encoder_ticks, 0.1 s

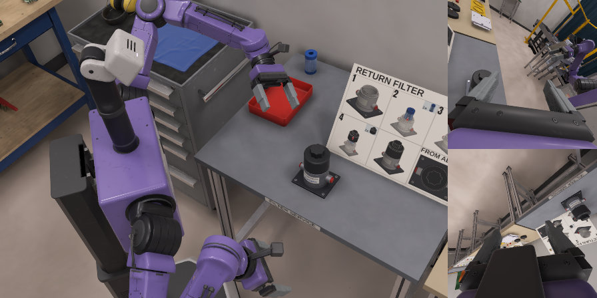R joints 135 125 91 144 59 122 -22, 312 -395 247, 55 13 -82, -6 99 11, 94. L joints 144 47 40 109 29 -51 131, 481 51 301, 4 -93 -36, -89 -20 42, 94. Torso joints 771. Base. Camera 183 -886 1269, 8 65 -75, 96 -26 -11
3585,3473,3082,3683,2721,3439,1802,94,3684,2582,2502,3283,2375,1464,3539,94,771,0,0,2048

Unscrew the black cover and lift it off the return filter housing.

3590,3436,3055,3670,2731,3433,1837,94,3685,2582,2502,3283,2375,1464,3539,94,771,0,0,2048
